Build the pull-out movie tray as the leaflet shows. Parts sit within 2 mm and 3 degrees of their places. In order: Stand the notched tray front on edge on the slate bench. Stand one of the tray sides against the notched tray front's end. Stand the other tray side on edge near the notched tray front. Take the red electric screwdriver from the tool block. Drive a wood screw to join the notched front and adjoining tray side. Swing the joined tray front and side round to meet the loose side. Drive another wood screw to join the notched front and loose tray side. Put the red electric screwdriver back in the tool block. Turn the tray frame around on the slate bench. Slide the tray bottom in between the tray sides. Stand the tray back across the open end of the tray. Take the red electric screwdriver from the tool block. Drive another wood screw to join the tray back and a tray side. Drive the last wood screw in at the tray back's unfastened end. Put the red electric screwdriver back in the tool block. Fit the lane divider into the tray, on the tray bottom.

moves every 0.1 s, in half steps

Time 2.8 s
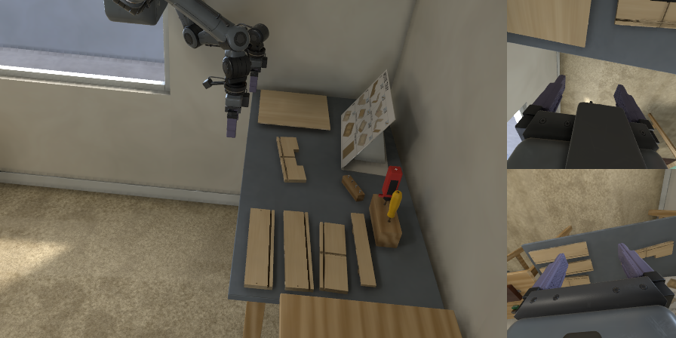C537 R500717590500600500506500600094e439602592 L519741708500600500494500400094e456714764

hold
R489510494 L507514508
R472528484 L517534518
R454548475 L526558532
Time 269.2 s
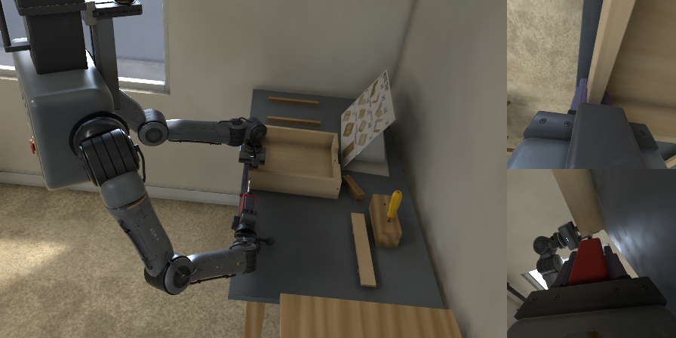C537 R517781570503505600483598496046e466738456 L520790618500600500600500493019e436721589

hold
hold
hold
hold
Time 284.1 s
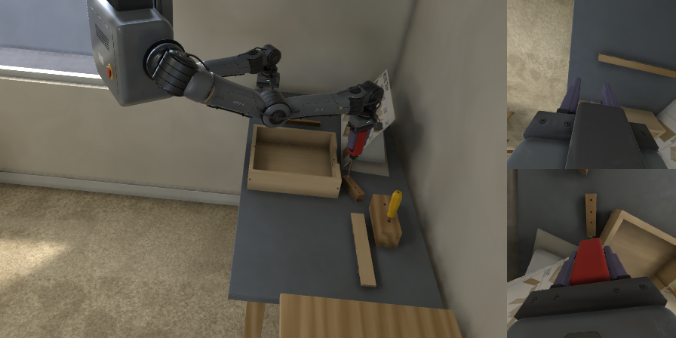C537 R614750624498600502414500449046e531697590 L535767722501600500600499498040e450723691

R498474499
R502450501
R502436501
R503434500
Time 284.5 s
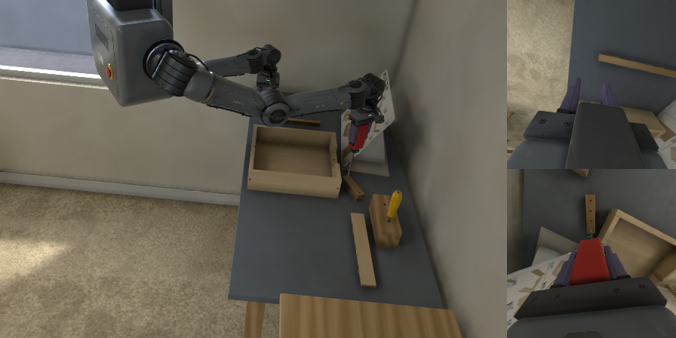C537 R613743624498600502414500449046e531696591 L535767722501600500600499497040e450723691

R501440498
R500454500
R500472500
R502486501
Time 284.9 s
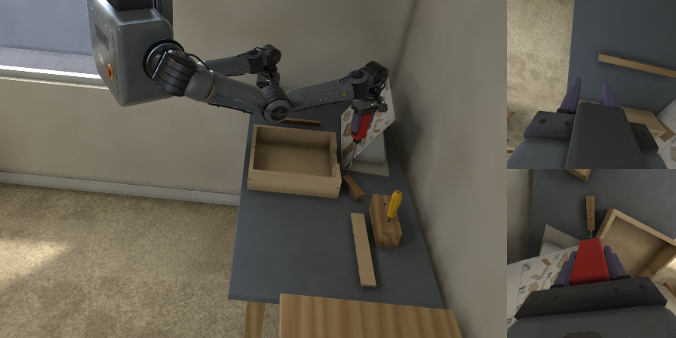C537 R613731624498600502414499449046e532694592 L535767722501600500600499497040e450723691

hold
hold
hold
R507484490
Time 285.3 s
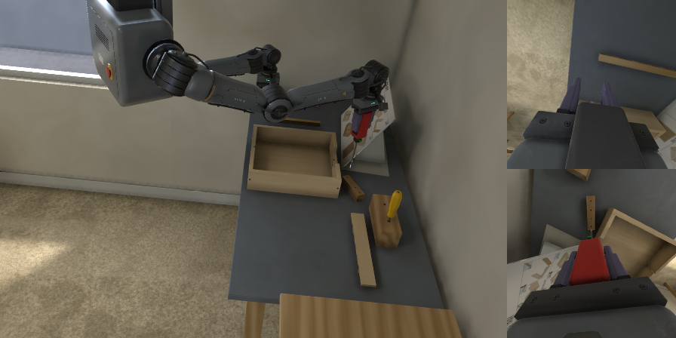C537 R614731624498600502414499449046e532693592 L535767722501600500600499497040e450723691

R513468482
R517460478
R515466481
R508480489
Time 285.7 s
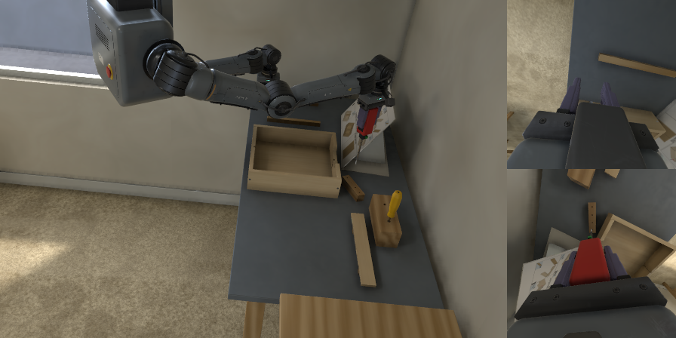C537 R617724620498600502414499449046e534689591 L535767722501600500600499497040e450723691

hold
R500498500
hold
hold
B497501494
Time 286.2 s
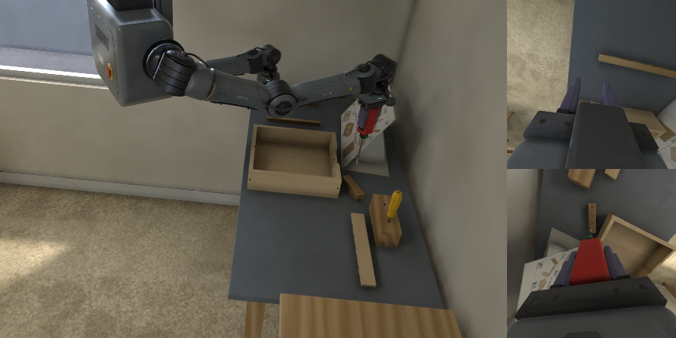C537 R617723619498600502414500449046e535688590 L535767722501600500600499497040e450723691

B492503484
B486506472
B480508461
B476511451
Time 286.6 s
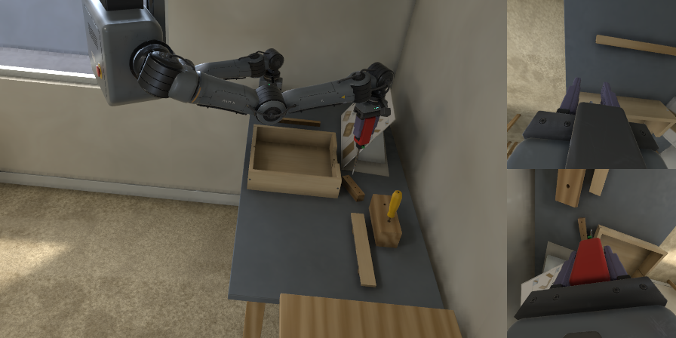C537 R611723603499600502410500456046e526688581 L537767712501600500599499490040e450723687

B472513443
R500498500 B469515436
B466516431
B464517426
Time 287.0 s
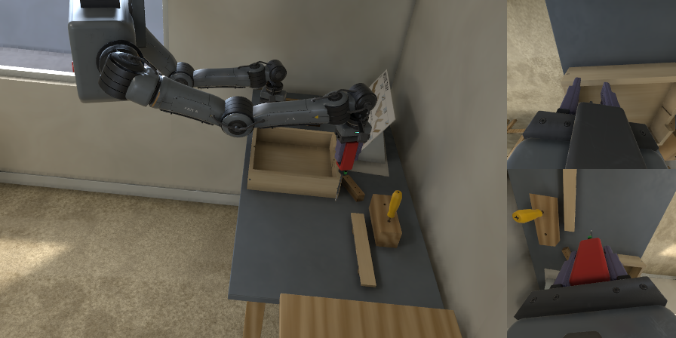C537 R587723560499600502403500477046e503688560 L539767682501600500595499468040e449723680

B463518424
B463518424
B464517425
B466516428
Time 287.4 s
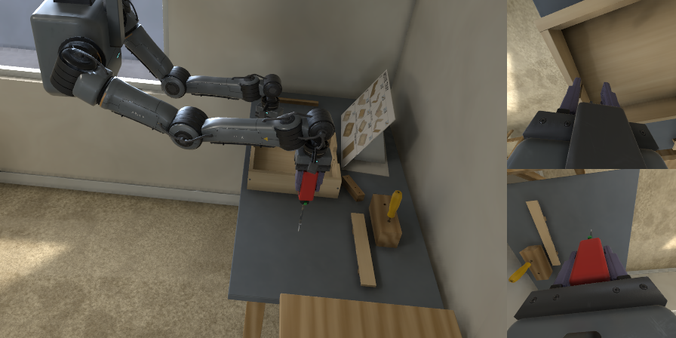C537 R552723522500600503400500500046e470688541 L533767652501600500585499447040e446723670

B468516432
B470514439
B474512447
B479510456
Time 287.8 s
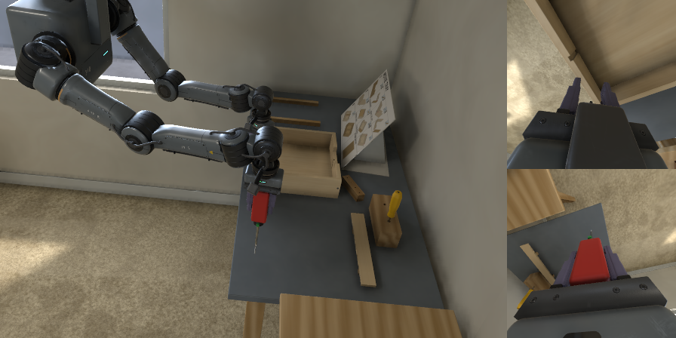C537 R522723501500600503401500516046e441688532 L525767632501600499575499434040e441723663

B484507466
B489504478
B494502489
hold
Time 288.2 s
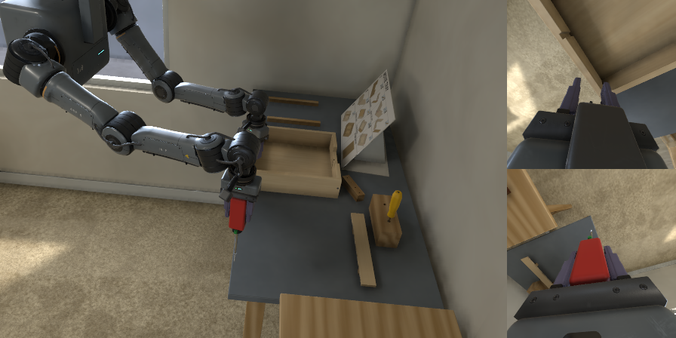C537 R508723493500600503403499524046e429688530 L521767623501600499570499428040e439723661

hold
hold
hold
hold
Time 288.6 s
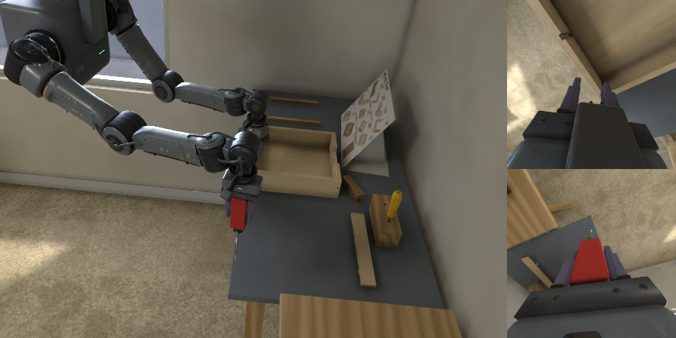C537 R508723493500600503403499524046e429688530 L521767623501600499570499428040e439723661

hold
L502500507500502500500
L508502536500510500500
L513504575500520500500
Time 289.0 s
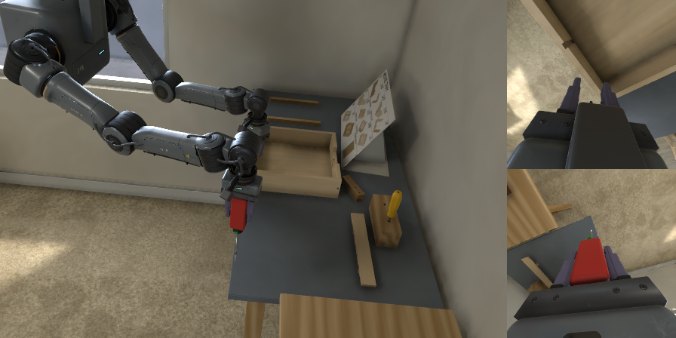C537 R508723493500600503403500524046e429688530 L522767629501600499566499425040e439724662

L520508619500532500500
L524510647500544500500
L526508648501550498500
L524508637501550498500
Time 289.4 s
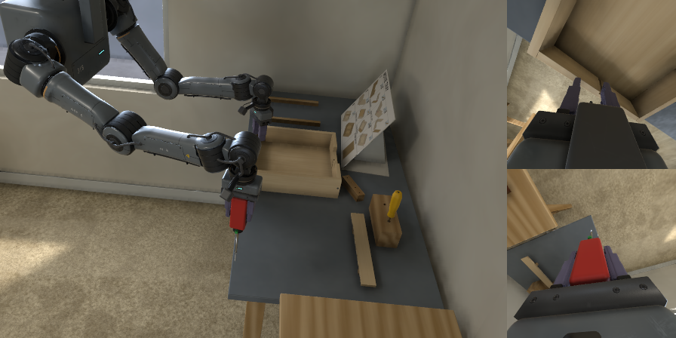C537 R508723493500600503403499524046e429688530 L527769656501600499541499409040e438727674

L521508621502552501500
L518508609502552501500
L516504595501554498500
L511504584501556498500
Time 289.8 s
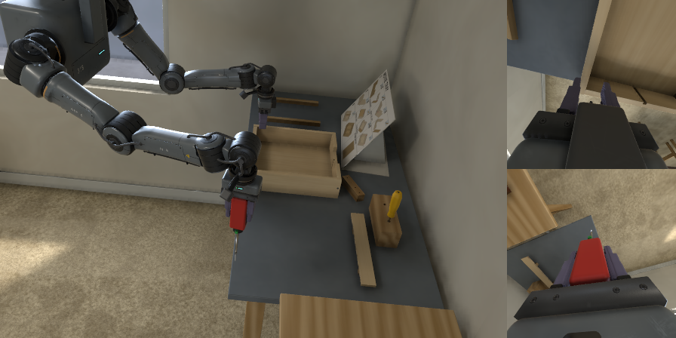C537 R508723493500600503403500524046e429688530 L530770681501600499502499400040e440726682

L508504569500556500500
L506504555500556500500
L504502541501558498500
L500502530501560498500
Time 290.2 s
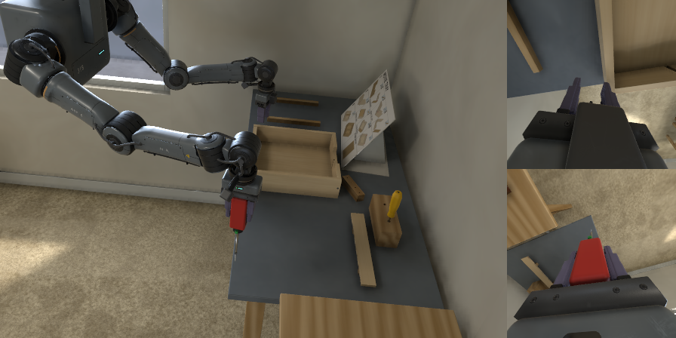C537 R508723493500600503403499524046e429688530 L532771694501600499454500411040e443724687

L498502516502562501500
L495502504502562501500
L493500490500562500500
L488500476500564500500
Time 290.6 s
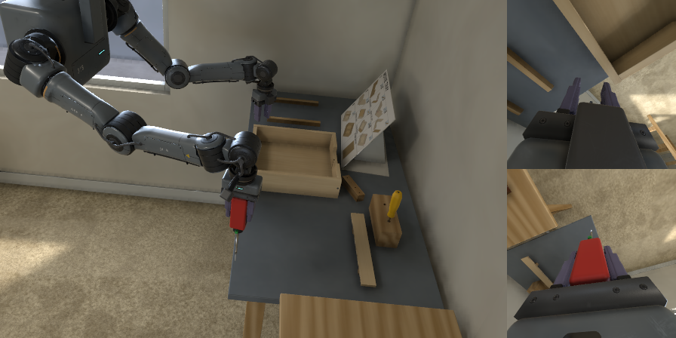C537 R508723493500600503403499524046e429688530 L530772695500600500421500438040e444723688

L486498462500564500500
L485498451500564500500
L482498441500564500500
L481496435500560500500
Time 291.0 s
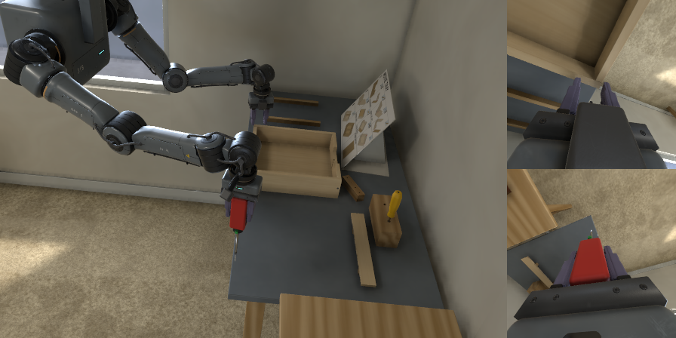C537 R508723493500600503403499524046e429688530 L527771685500600500401500483040e442724682

L486496446500544500500
L491498466500528500500
L496500485
L499500494500502500500
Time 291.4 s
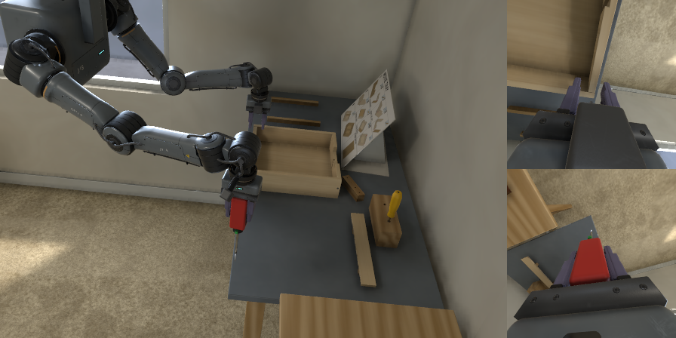C537 R508723493500600503403499524046e429688530 L525771677501600500400501507040e441725677

hold
hold
hold
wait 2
L497512500
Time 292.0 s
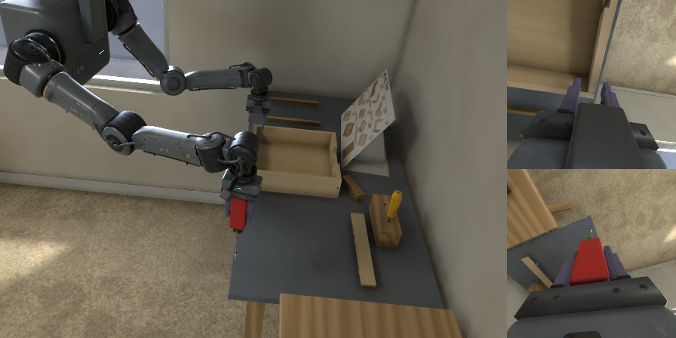C537 R508723493500600503403499524046e429688530 L525771676501600500400501507040e441725677

L494528501
L493546502500498503500
L496556505
L499560502
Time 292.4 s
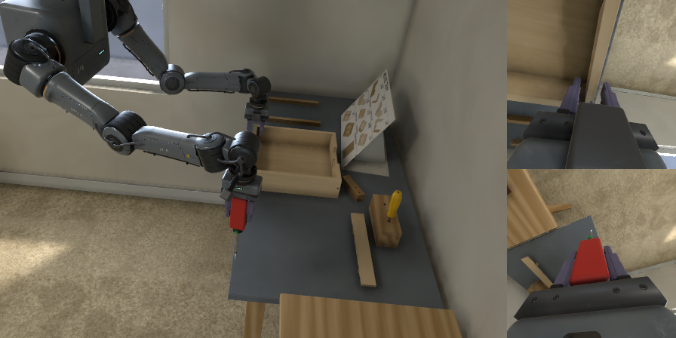C537 R508723493500600503403500524046e429688530 L523781677499600500400499506040e440726682

L499558502
L500544500
L501526498
L501512498
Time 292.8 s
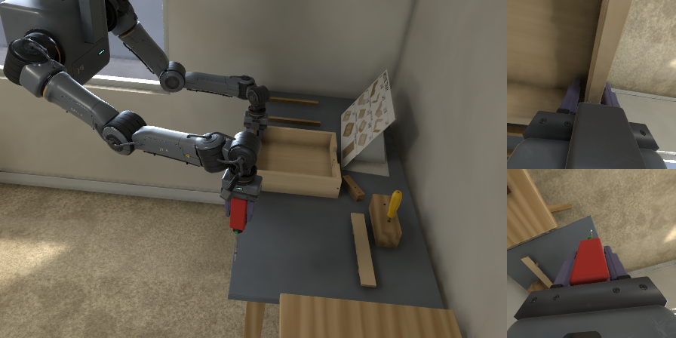C537 R508723493500600503403499524046e429688530 L523790677499600500400499506040e440726687

hold
hold
L501498498500500500460
hold
hold
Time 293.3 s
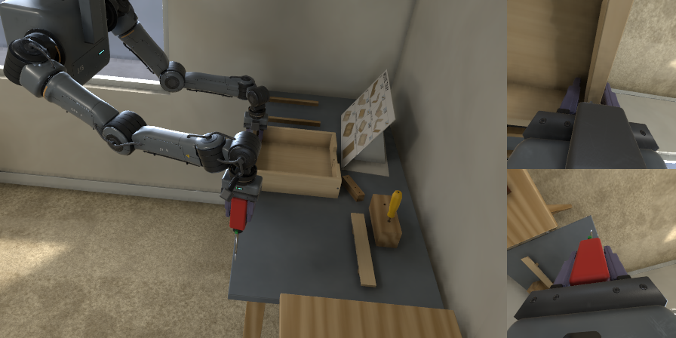C537 R508723493500600503403499524046e429688530 L523790677499600500400499506035e440726687

hold
hold
hold
hold
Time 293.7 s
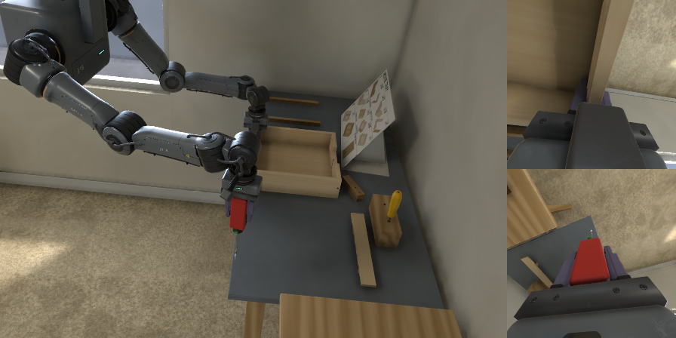C537 R508723493500600503403499524046e429688530 L523790677500600500400500506019e440726687

hold
L492500504500498500500
L482500507500494500500
L474500508500490500500
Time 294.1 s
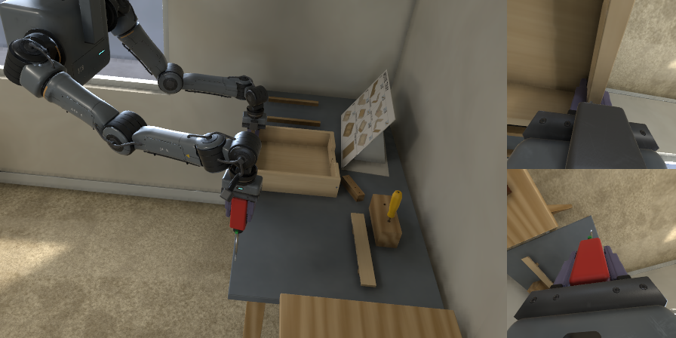C537 R508723493500600503403500524046e429688530 L521790677500600500400500504019e438728687

L470500507500486500500
L467500507500482500500
L462500504500478500500
L458500499500472500500
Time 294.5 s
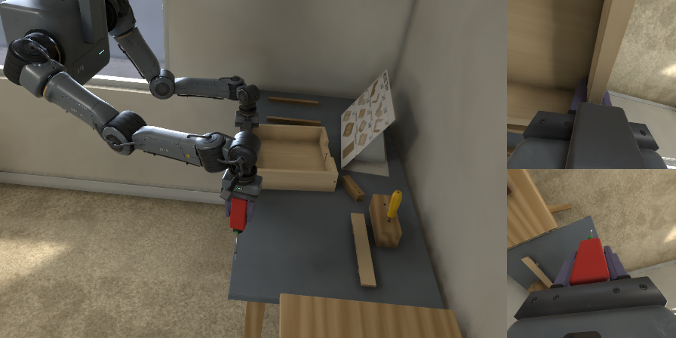C537 R508723493500600503403499524046e429688530 L513790678500600500400500493019e430733684

L453500492500466500500
L453500482500460500500
L456500469500456500500
L463500449500454500500
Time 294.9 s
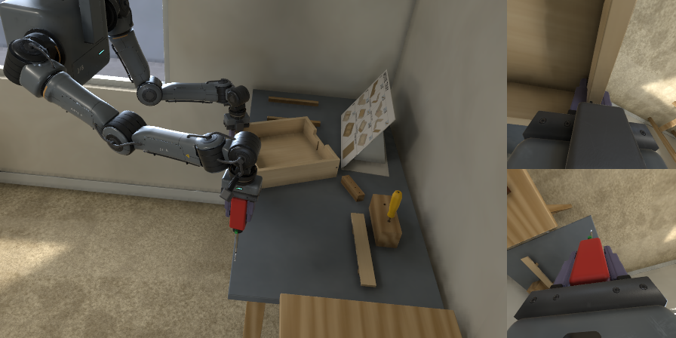C537 R508723493500600503403499524046e429688530 L503790673500600500407500463019e419738678

L472500434500450500500
L488500420500444500500
L502500408500440500500
L519500402500440500500
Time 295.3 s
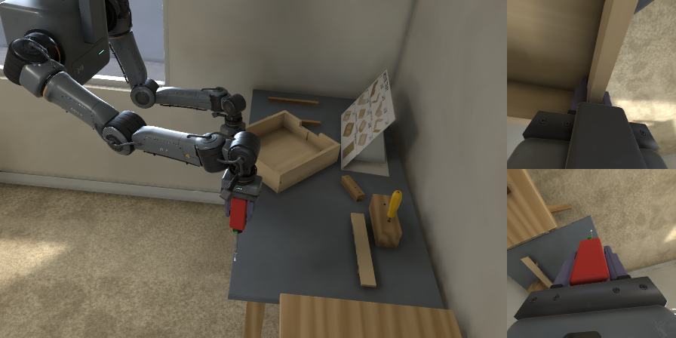C537 R508723493500600503403499524046e429688530 L501790655500600500430500428019e415739675

L535500398500440500500
L548500401500444500500
L555500408498448499500
L556500420498452499500
